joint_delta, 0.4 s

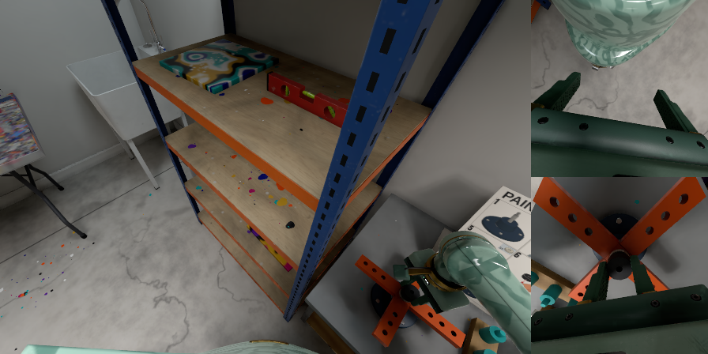R joints -12 40 -5 122 78 -121 141, 274 -341 901, -1 0 -100, 97 24 -1, 32. L joints 14 16 -130 29 -129 -9 -28, 43 249 544, -9 -24 -97, -95 33 1, 110. Torso joints 457. Base. Camera 110 3 1491, 66 3 -75, 5 -100 0

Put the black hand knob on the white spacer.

R497478509501492479668514 L500501503502500502497500 B500500500
